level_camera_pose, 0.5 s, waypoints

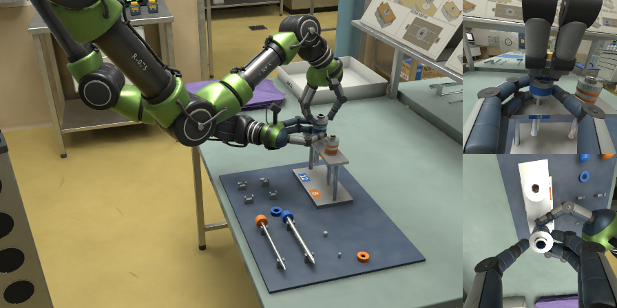R 218 529 1108, 0 100 0, -98 0 -21, 33, tips 0 -25 145, 12 26 147, -12 24 146. L 211 572 1108, 99 0 15, 15 1 -99, 24, tips 0 25 145, 12 -21 146, -12 -12 146. Base. Camera 735, -1 50 87, 100 2 0
R555632527500600500402500479033t500500500i500500500m500500500 L553643527599500515515501401024t500500500i500500500m500500500 B500500500

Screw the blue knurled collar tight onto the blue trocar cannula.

R554632527500600499439500579015t500505498i500495499m500496499 L553643527599500515515501401009t500485496i500512496m500513494
